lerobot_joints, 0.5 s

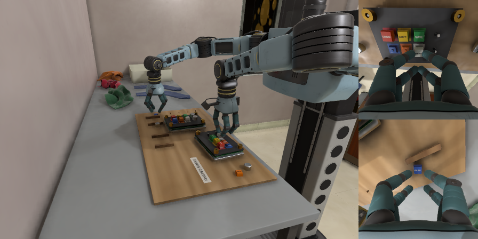R joints 86 52 -97 77 -93 82 -131, 538 -349 42, -3 -6 -100, 91 -41 -1, 22, tips 19 -19 131, 19 19 131, -19 19 131, -19 -19 131. L joints 100 21 -109 114 -83 72 3, 349 18 67, -7 -1 -100, 7 -100 0, 12, tips 19 15 131, 19 -13 131, -19 -6 130, -19 6 130. Torso joints 650. Base. Camera 693 629 403, -25 -89 -39, -96 27 0
{"right_j1.pos": 85.5, "right_j2.pos": 52.1, "right_j3.pos": -96.8, "right_j4.pos": 76.9, "right_j5.pos": -92.8, "right_j6.pos": 82.3, "right_j7.pos": -130.5, "right_grip.pos": 20, "right_thumb_x.pos": 18.6, "right_thumb_y.pos": -19.1, "right_thumb_z.pos": 130.8, "right_index_x.pos": 18.6, "right_index_y.pos": 19.4, "right_index_z.pos": 130.9, "right_middle_x.pos": -18.6, "right_middle_y.pos": 19.3, "right_middle_z.pos": 131.2, "right_ring_x.pos": -18.6, "right_ring_y.pos": -19.5, "right_ring_z.pos": 131.2, "left_j1.pos": 100.2, "left_j2.pos": 21.5, "left_j3.pos": -108.6, "left_j4.pos": 113.5, "left_j5.pos": -83.1, "left_j6.pos": 72.4, "left_j7.pos": 2.9, "left_grip.pos": 10, "left_thumb_x.pos": 18.8, "left_thumb_y.pos": 14.6, "left_thumb_z.pos": 131.1, "left_index_x.pos": 18.6, "left_index_y.pos": -13.3, "left_index_z.pos": 131.1, "left_middle_x.pos": -18.6, "left_middle_y.pos": -6.4, "left_middle_z.pos": 130.4, "left_ring_x.pos": -18.6, "left_ring_y.pos": 6.4, "left_ring_z.pos": 130.3, "t1.pos": 650.3, "forward.pos": 0.0, "left.pos": 0.0, "turn_left.pos": 0.0}

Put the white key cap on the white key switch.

{"right_j1.pos": 85.5, "right_j2.pos": 52.1, "right_j3.pos": -96.8, "right_j4.pos": 76.9, "right_j5.pos": -92.8, "right_j6.pos": 82.3, "right_j7.pos": -130.5, "right_grip.pos": 20, "right_thumb_x.pos": 18.6, "right_thumb_y.pos": -19.1, "right_thumb_z.pos": 130.8, "right_index_x.pos": 18.6, "right_index_y.pos": 19.5, "right_index_z.pos": 130.8, "right_middle_x.pos": -18.6, "right_middle_y.pos": 19.1, "right_middle_z.pos": 131.3, "right_ring_x.pos": -18.6, "right_ring_y.pos": -19.5, "right_ring_z.pos": 131.2, "left_j1.pos": 99.8, "left_j2.pos": 21.3, "left_j3.pos": -108.9, "left_j4.pos": 113.6, "left_j5.pos": -83.6, "left_j6.pos": 72.0, "left_j7.pos": 3.2, "left_grip.pos": 0, "left_thumb_x.pos": 18.4, "left_thumb_y.pos": 13.6, "left_thumb_z.pos": 130.6, "left_index_x.pos": 18.6, "left_index_y.pos": -11.2, "left_index_z.pos": 130.6, "left_middle_x.pos": -18.6, "left_middle_y.pos": -4.9, "left_middle_z.pos": 129.9, "left_ring_x.pos": -18.6, "left_ring_y.pos": 5.9, "left_ring_z.pos": 129.8, "t1.pos": 650.3, "forward.pos": 0.0, "left.pos": -0.1, "turn_left.pos": 0.0}
